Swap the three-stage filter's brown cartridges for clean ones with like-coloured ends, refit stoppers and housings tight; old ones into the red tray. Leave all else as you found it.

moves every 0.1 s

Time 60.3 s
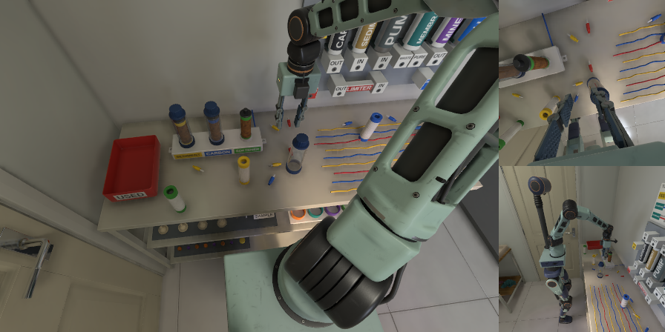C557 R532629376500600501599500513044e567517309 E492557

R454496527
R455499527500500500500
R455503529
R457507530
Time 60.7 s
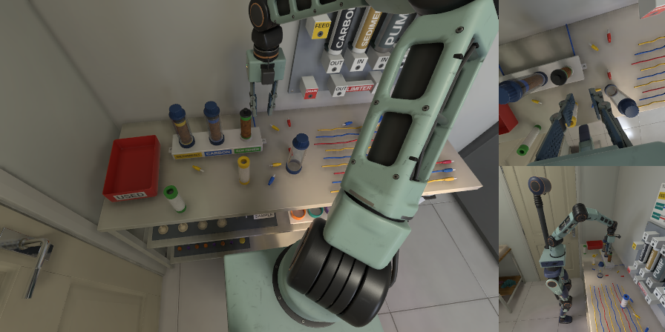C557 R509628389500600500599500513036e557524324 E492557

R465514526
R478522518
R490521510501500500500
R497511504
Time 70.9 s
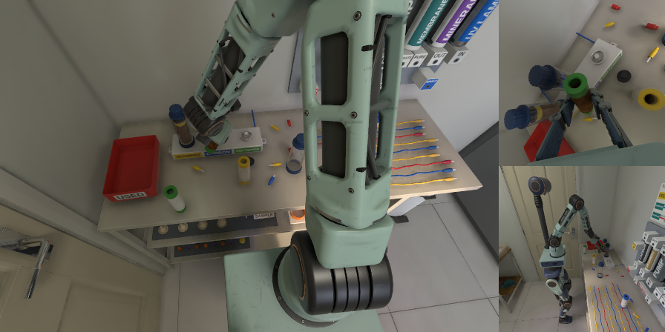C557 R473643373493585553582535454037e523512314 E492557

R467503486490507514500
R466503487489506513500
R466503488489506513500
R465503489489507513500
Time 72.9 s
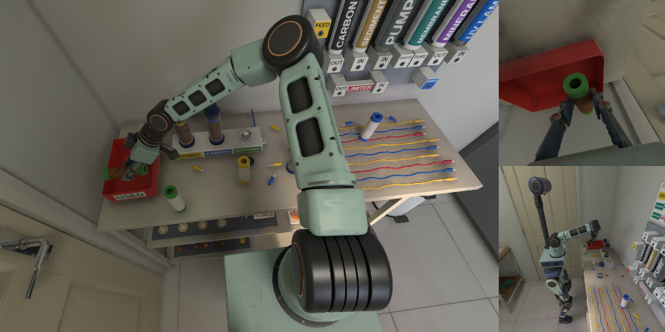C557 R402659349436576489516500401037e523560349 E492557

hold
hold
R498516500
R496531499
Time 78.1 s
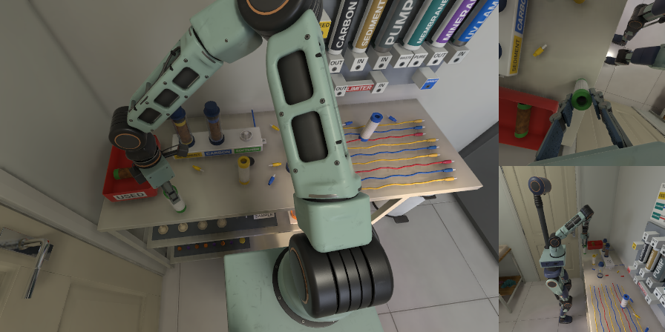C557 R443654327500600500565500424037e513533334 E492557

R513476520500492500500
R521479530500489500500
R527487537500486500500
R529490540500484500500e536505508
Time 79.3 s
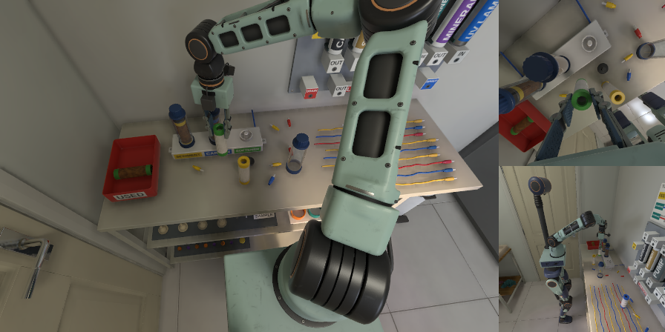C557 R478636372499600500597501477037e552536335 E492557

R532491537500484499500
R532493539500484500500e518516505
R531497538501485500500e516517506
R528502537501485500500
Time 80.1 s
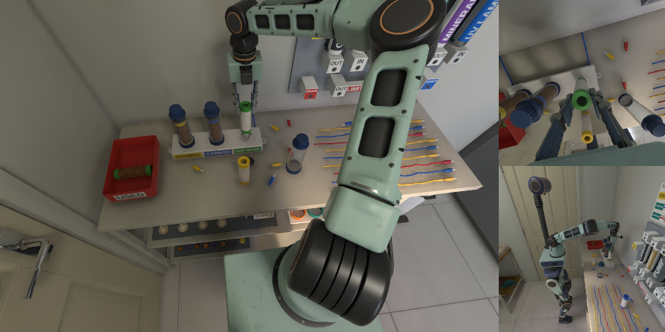C557 R498635398500600500599500513037e561547339 E492557

hold
R500501500
R500507499
R500513499
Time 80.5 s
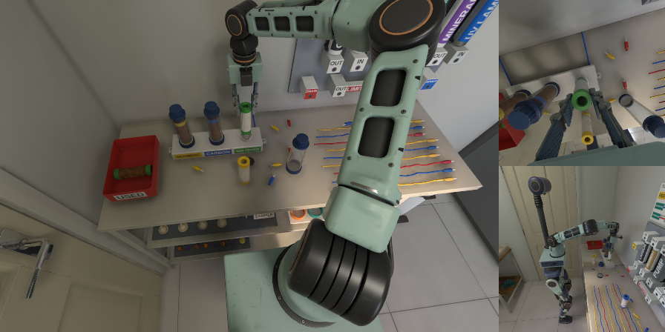C557 R498637398501600501599499513037e561547339 E492557

R500513500
R500510500
R500511500501500500500
R500515500
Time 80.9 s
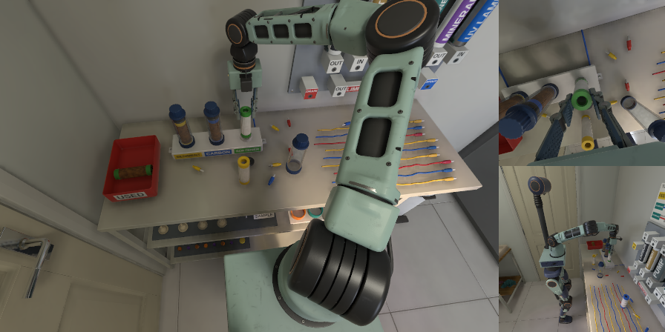C557 R498642398501600501599499513037e561549341 E492557

R500520500
R500521500
R500515500
Re504509502
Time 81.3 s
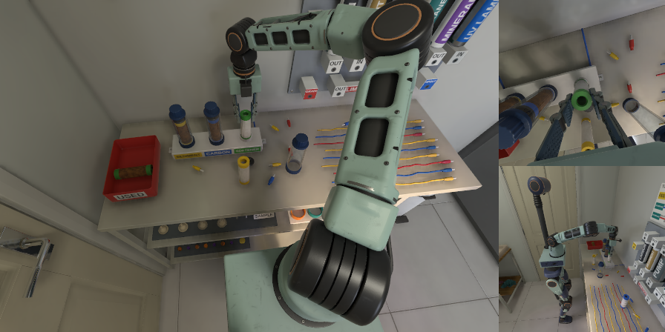C557 R498645399501600502599499513037e561550342 E492557

hold
hold
R500504500
R500499500
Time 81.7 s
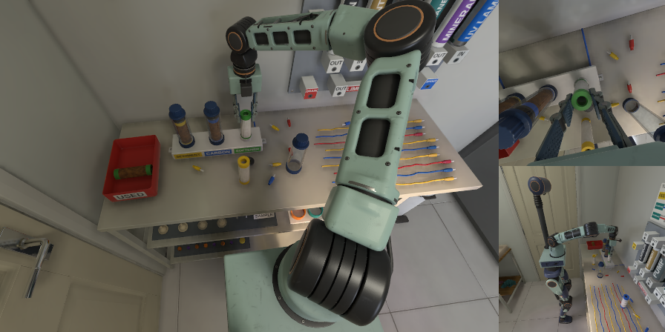C557 R498645398501600502599499513037e562551341 E492557

R500498500
R499497500
hold
hold
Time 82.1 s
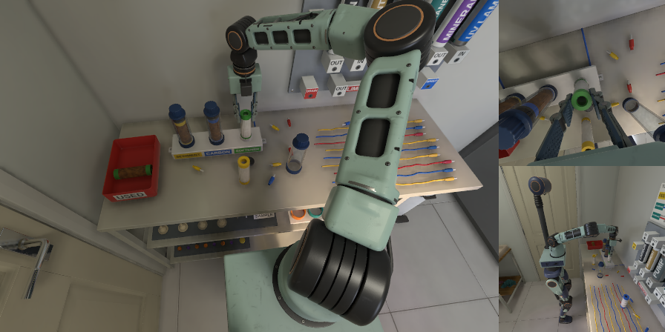C557 R498645398501600502599499513037e562550341 E492557

R500498500500500500515
hold
hold
hold
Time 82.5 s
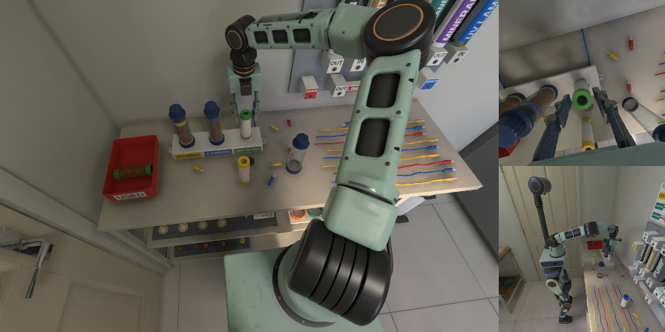C557 R498644398501600502599499513052e561550341 E492557

R500490498
R500470495500502501500
R501471485500506501486
R501495469499512500500
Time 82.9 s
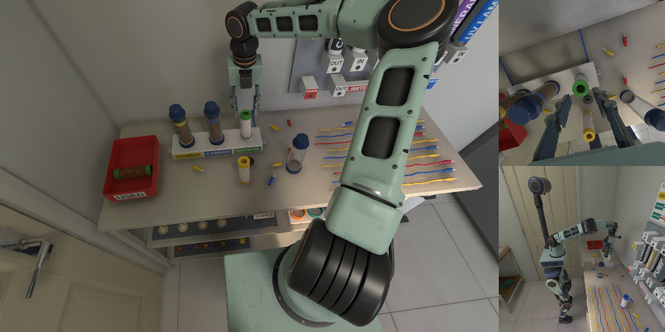C557 R498635395500600502600500509051e563544337 E492557

R501520462499516500500e510490490
R501533464499517500500e508497495
R503540469499517500500e504503500
R504544474499517500500
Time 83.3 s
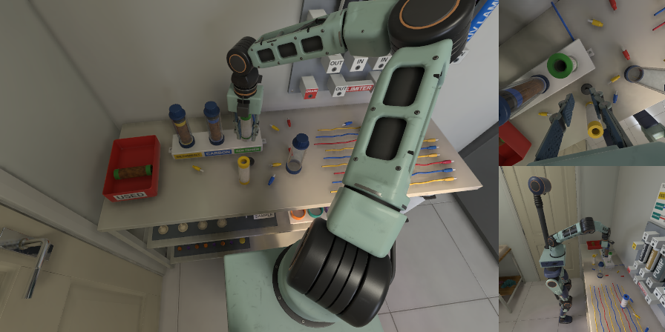C557 R499651378501600501598499481038e566542335 E492557

R504545480499516501500
R504545485499515501500
R503534491500512500500
R501516496
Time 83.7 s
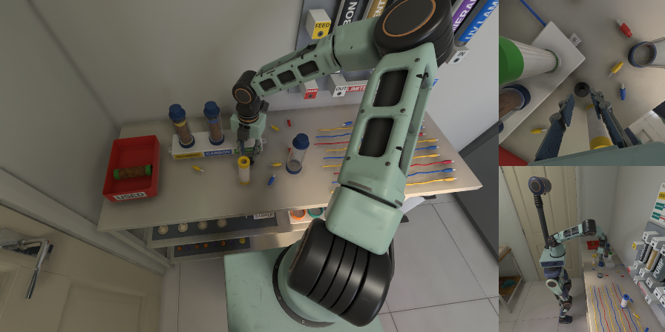C557 R501666373500600500593500462038e564546338 E492557

hold
hold
hold
R501509501e502509504
R502518502500500500491
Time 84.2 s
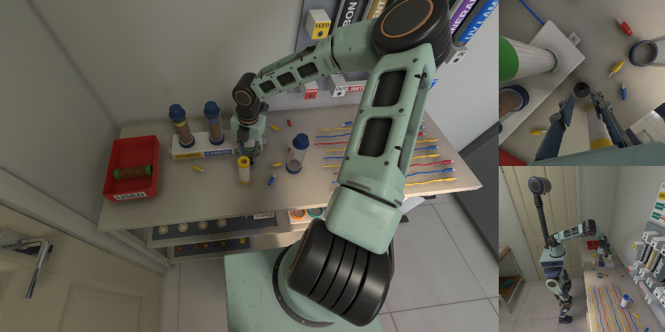C557 R501668373500600501592500462038e564548339 E492557

R502518502
R500511501
R499504500
R500502500
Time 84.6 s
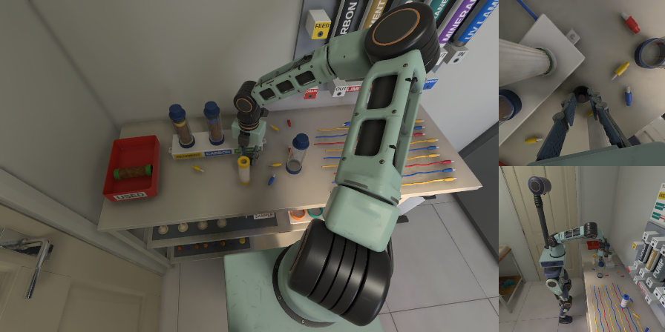C557 R501674373500600500592500462029e564551341 E492557

hold
R500500500500500500471
hold
hold
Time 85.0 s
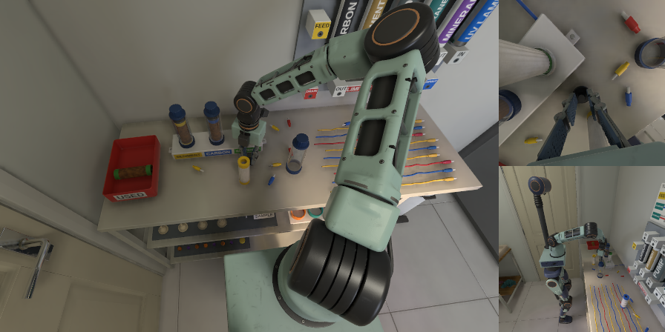C557 R501674373500600500592500462025e564551341 E492557

hold
hold
hold
hold
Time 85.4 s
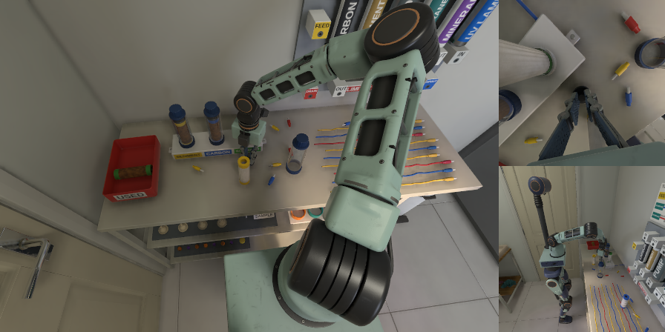C557 R501674373500600500592500462014e564551341 E492557

hold
R500479502500496500500
R500459504500492500500
R501450505500490500500e510479484
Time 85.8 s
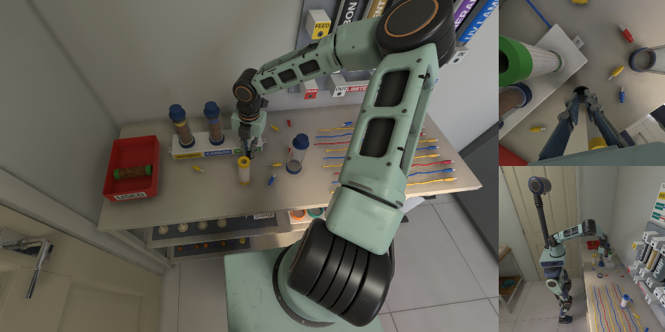C557 R501663374500600501595500469014e565546338 E492557

R501452508499489500500
R502452511499487500500
R501452512499487500500
R501454515500488500500e503491492
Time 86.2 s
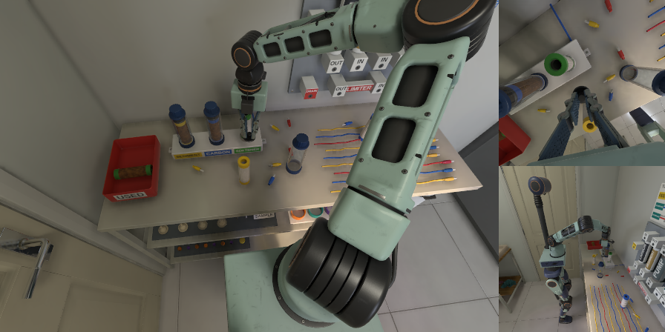C557 R502644378500600500599500485014e568539332 E492557

R501457519500488500500
R499462527500488500500
R497470534500488500500
R492490536500488500500
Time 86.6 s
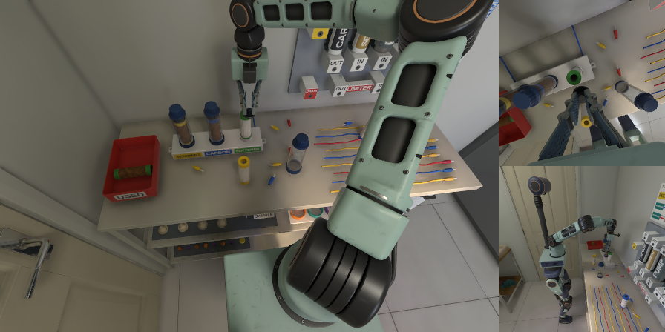C557 R501628389500600500600500503014e566539332 E492557

R490506533500489500500
R493510520
R497504507501498499500
R500500500
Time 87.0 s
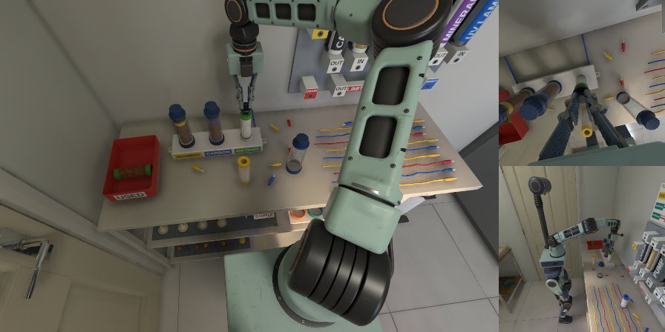C557 R498629398500600500599500513014e561544338 E492557

R500500499501500500500
hold
R500500500
R500501500
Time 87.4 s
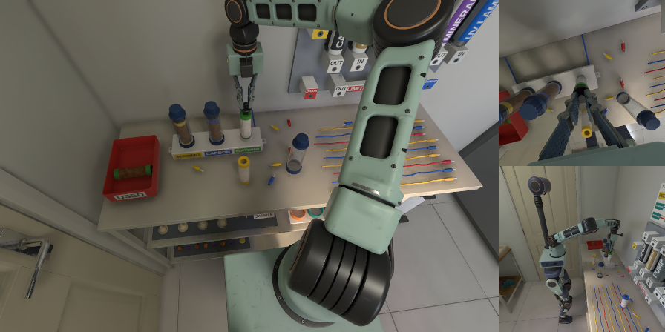C557 R498629398500600501599500513014e561544338 E492557

R500505501
R500508501
R500509501
R500509500e502507503
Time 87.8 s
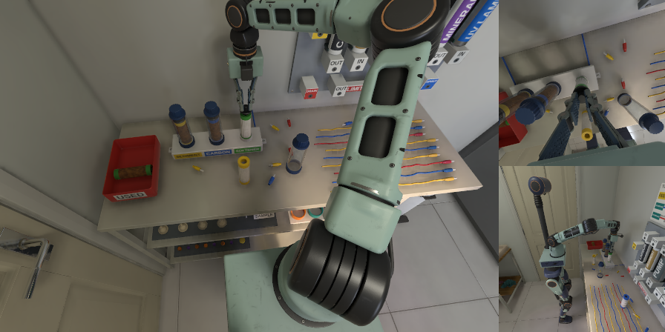C557 R498633398500600500599500513014e561545338 E492557

R500510499
R500512500
R500514500
R500515500
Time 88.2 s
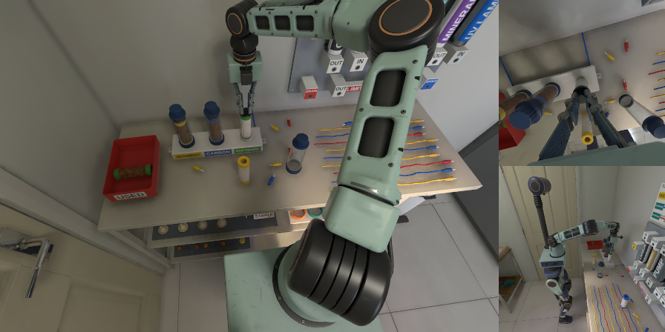C557 R498636399500600501599500513014e561547340 E492557

R500513500
hold
hold
R500506500
R500499500
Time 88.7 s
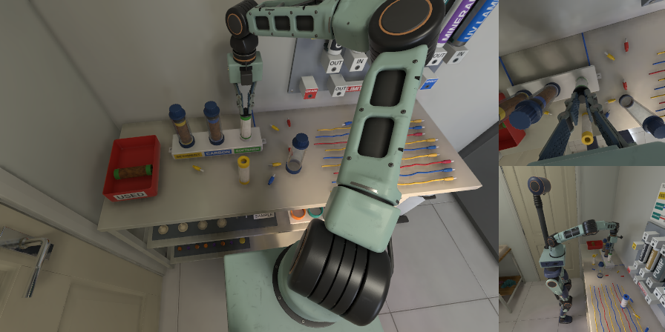C557 R498636399500600501599500513014e561547340 E492557

R500498500
hold
hold
R499498500500500500515
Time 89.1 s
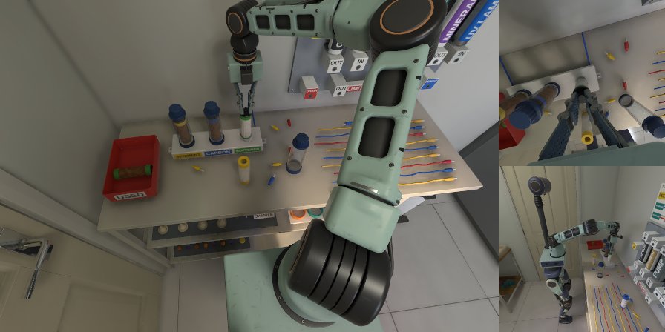C557 R498635398500600501599500513014e561547339 E492557

hold
R500498500
hold
hold
hold
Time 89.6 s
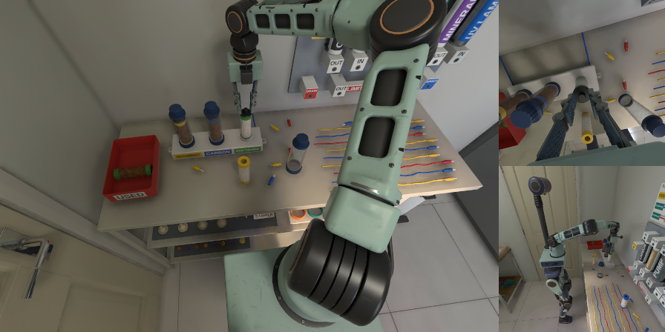C557 R498635398500600501599500513030e561546339 E492557

R504493496500500500535
R510480488500499500500
R520474479500498500500e521482480
R529480472499498500500
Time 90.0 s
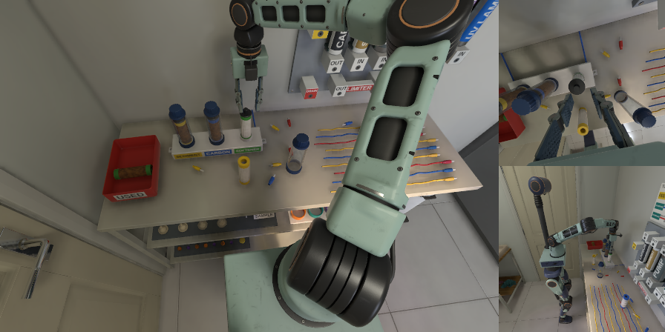C557 R501629395500600501599500514042e566541334 E492557

R535489471499497500500
R538493471499497500500
R540496473499497500500
R541500476499497500500e531495469
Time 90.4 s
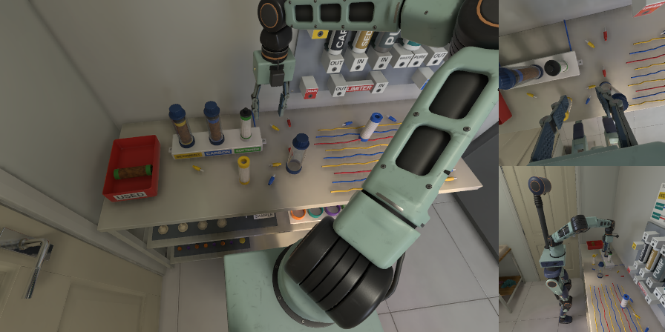C557 R517625382500600501598500518065e580534320 E492557

R541504478499498500500e530499469
R542507479499498500500e528501470
R540511481500497500500
R536517482500497500500
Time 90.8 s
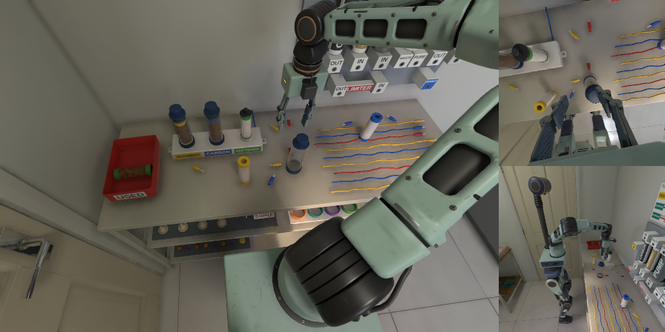C557 R537628372500600501597500523065e592535306 E492557

R525516487
R511508494
hold
hold
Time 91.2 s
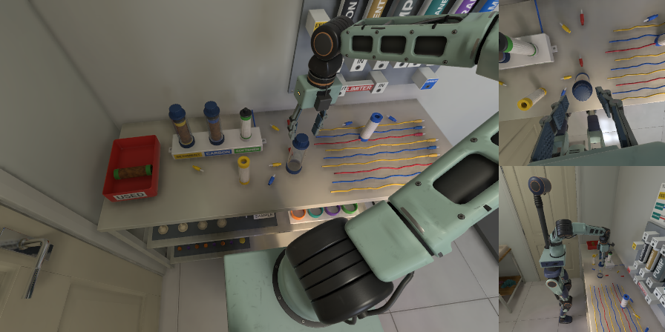C557 R544632368500600501597500524065e596536302 E492557

hold
R501511500
R501520500500500500488
R501518500
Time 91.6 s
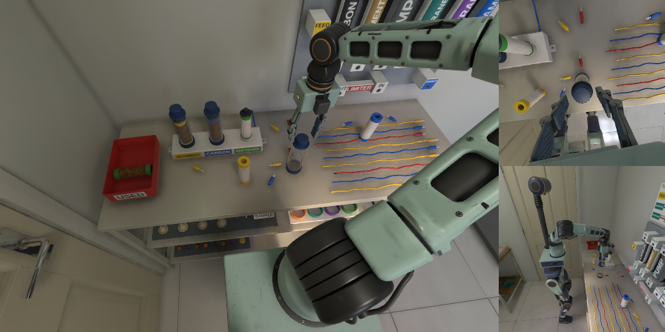C557 R544636368500600501597500524064e596537303 E492557

R500511499
R499505499
R500502500
hold
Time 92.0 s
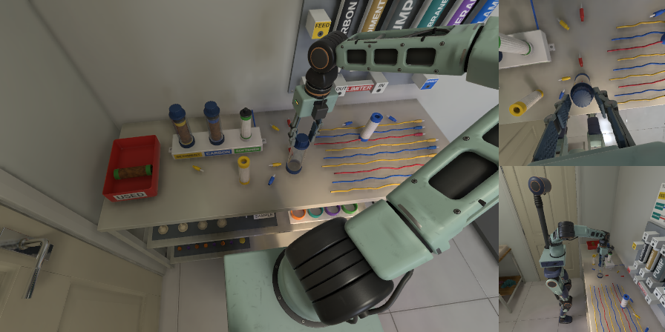C557 R544639368500600501597500524053e597538304 E492557

R500500500500500500460
R500500500500500500460
R500500500500500500460
R500500500500500500460
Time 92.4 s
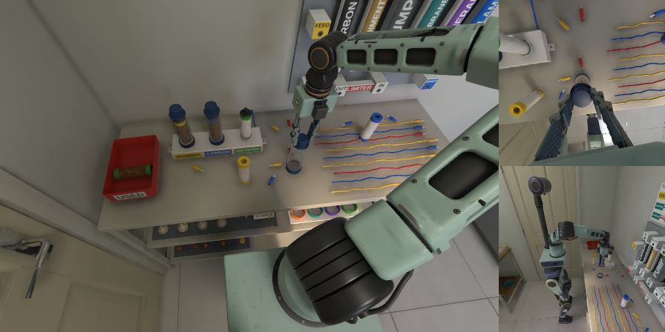C557 R544639368500600501597500524039e597538304 E492557

R500500500500500500490
R500500500500500500490
R500500500500500500490
hold
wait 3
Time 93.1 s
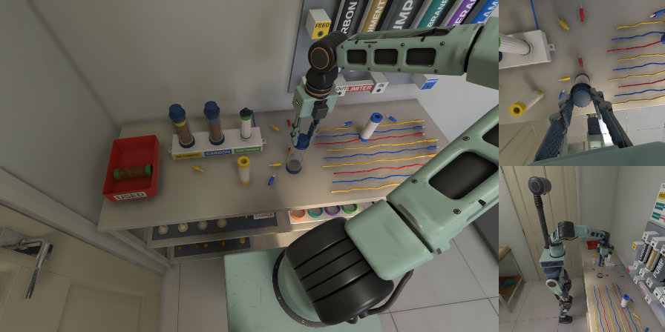C557 R544639368500600501597500524038e597538304 E492557

R494480503500498500500
R488460506500496500500e492489499
R482453510500495499500e488488503
R479456513500495500500
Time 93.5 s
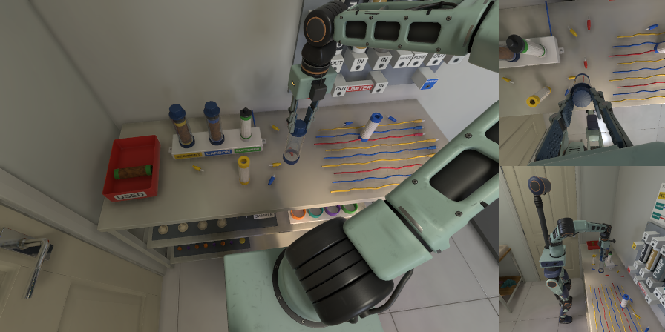C557 R538623371500600501596500529038e594534304 E492557

R477457515500494500500
R477458515500494500500
R476459517500495500500
R475462519500495500500
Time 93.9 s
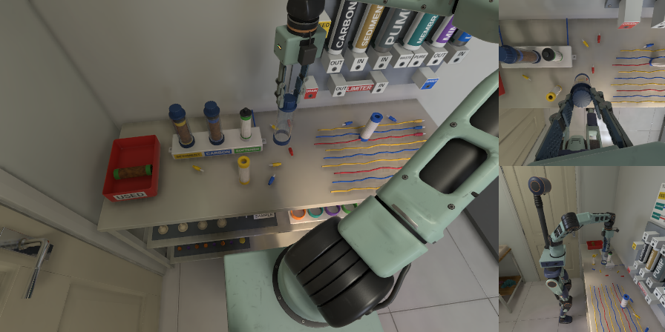C557 R529607377500600500593500536038e585530309 E492557

R474464521500494500500
R473466522500494500500
R470470525501495500500
R466476526501495500500
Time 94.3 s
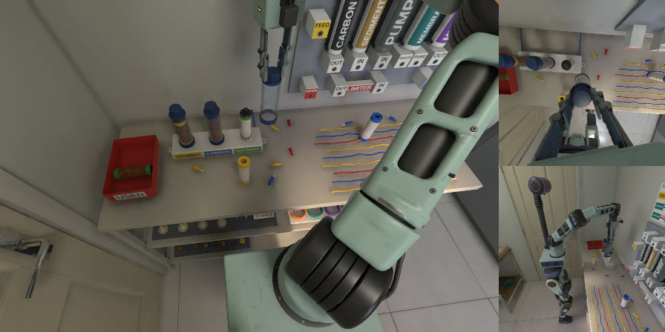C557 R515591388500600500589500545038e573528319 E492557

R462485527501495500500e465509531
R461496525501495500500
R468510519500496500500
R478519511501497500500
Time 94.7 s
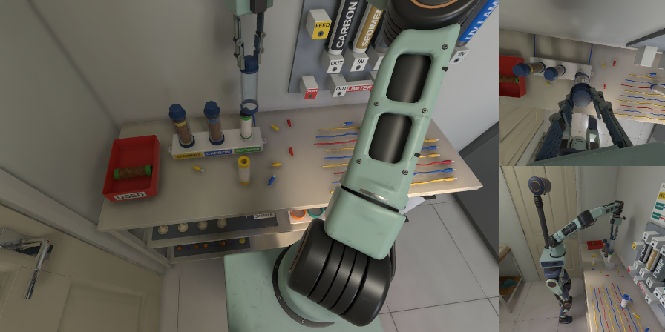C557 R500591397500600499586500551038e559533331 E492557

R489515505501498500500
hold
hold
hold
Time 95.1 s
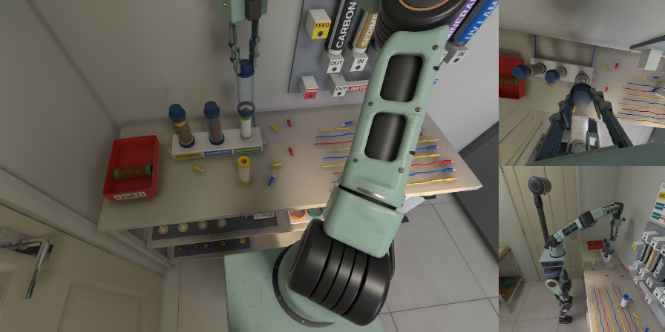C557 R498594398500600500586500552038e557535333 E492557

hold
hold
R501507499
R501516499
R501528500
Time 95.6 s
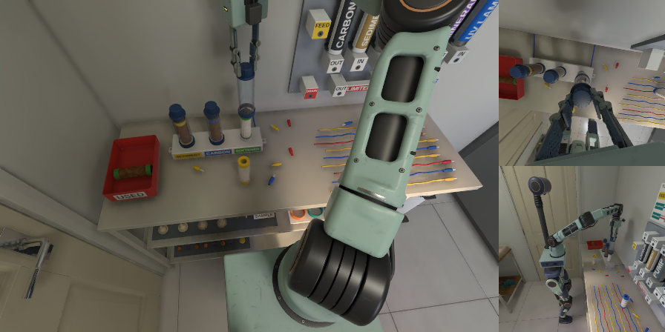C557 R499597398501600500585499552038e558535333 E492557

R500536500
R499540500e509515507
R500539500e509516507
R500539500e507516507
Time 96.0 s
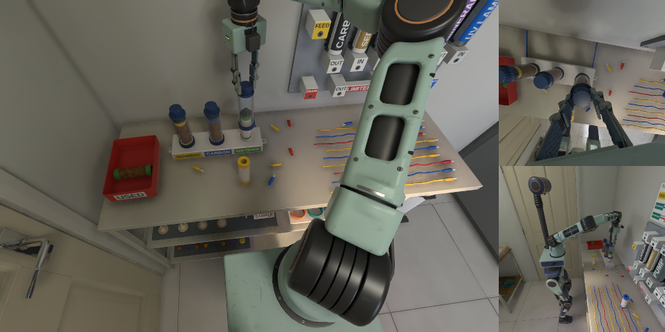C557 R499614398500600500586500552038e561542336 E492557

R500536500
R500527500
R500516499
R500507499
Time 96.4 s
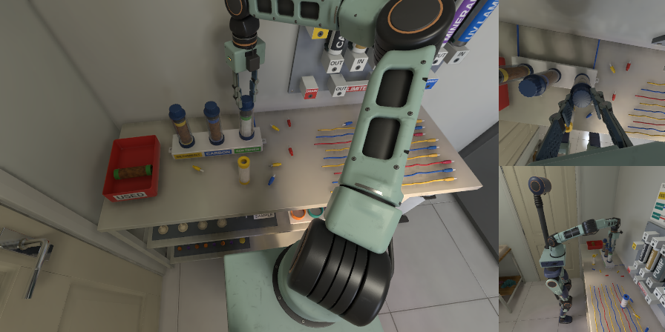C557 R499626398500600500586500552038e563546338 E492557

hold
hold
R500504500500523500500
R500504500500546500500
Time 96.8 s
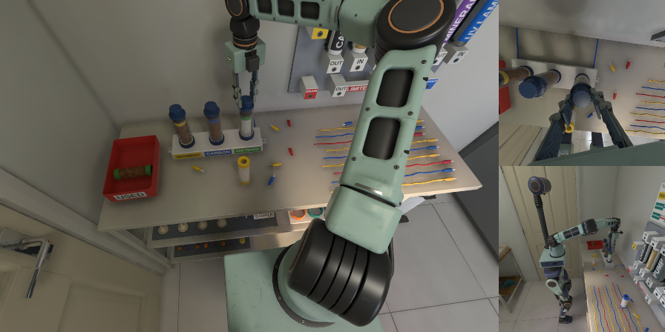C557 R499626398500600500587500549038e562545338 E492557

R500503501500556499500e492489496
R501501501500556499500
R501501501500555499500
R501501501499556499500
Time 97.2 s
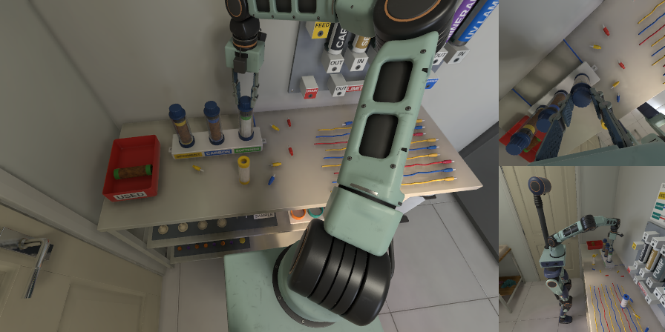C557 R498626398499600501592501460038e559539336 E492557

R501501501499556499500e489488496
R502501501500555499500
R502501501499556499500
R502501501499556499500e486489496
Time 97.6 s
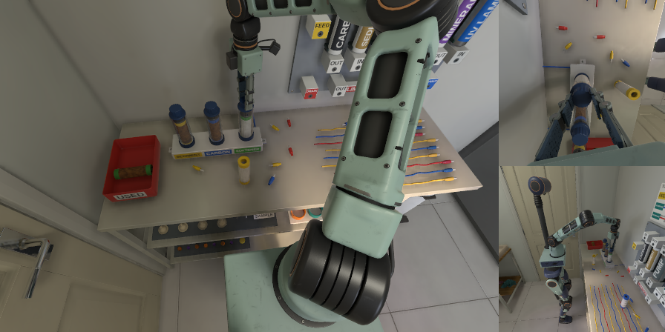C557 R498627398499600501531501405038e554533333 E492557

R502501500499555498500
R502501500499556498500
R502501500498556499500e485492497
R502501500499556499500
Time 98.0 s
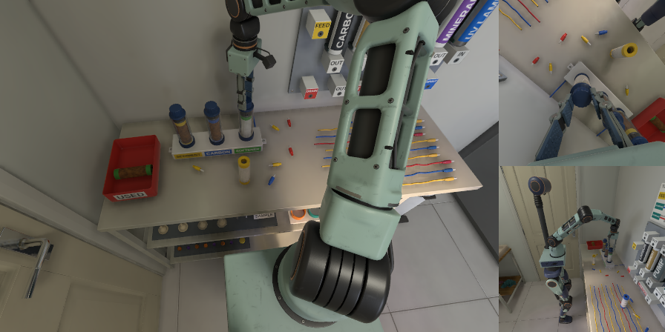C557 R498627398500600501451501413038e548528331 E492557

R502501500499556500500
R502501500499555500500e487494497
R502501500499556500500
R502501500499556500500
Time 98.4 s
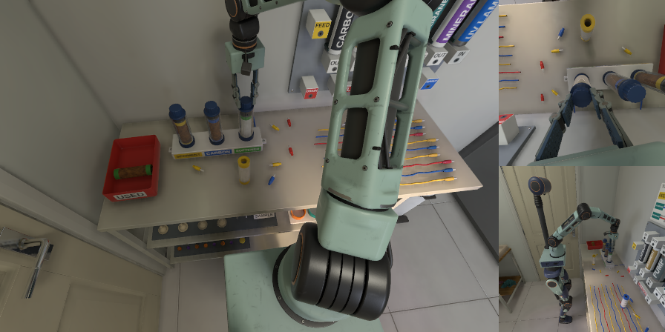C557 R498627398500600501405500468038e542524328 E492557

R502501500499556500500
R502501500499556500500e487495497
R502501500500556500500
R502501500500556500500
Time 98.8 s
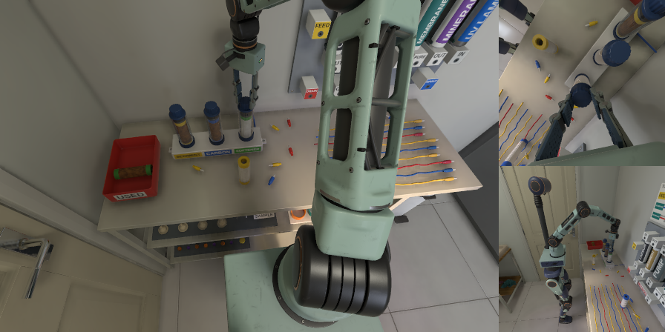C557 R498627398500600500419500558038e535522327 E492557

R502501500500555499500
R501501500500555499500e487497497
R501501500500556499500
R501501501500556499500
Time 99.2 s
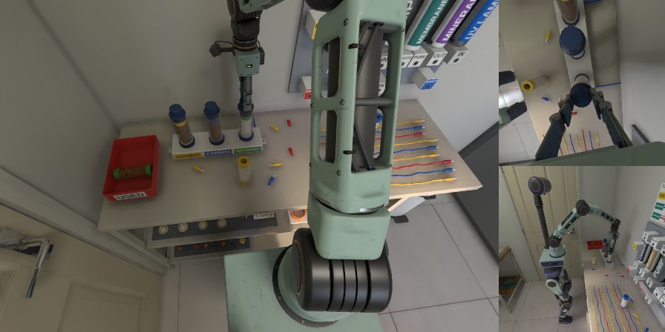C557 R498627398499600500489499599038e529520325 E492557

R501501501500556499500
R501501501500552499500
R501501501500532499500
hold
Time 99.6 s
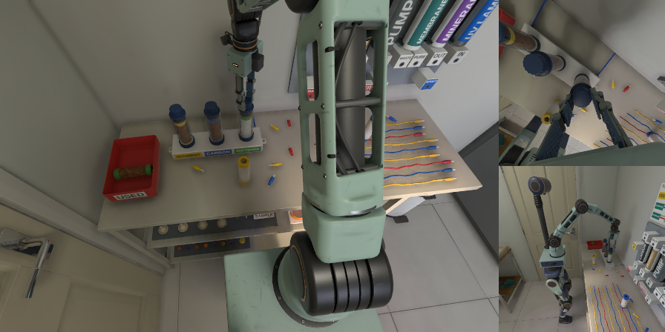C557 R498627398500600501555500584038e524519323 E492557

hold
hold
R502499501500502500511
R502498501500500500500
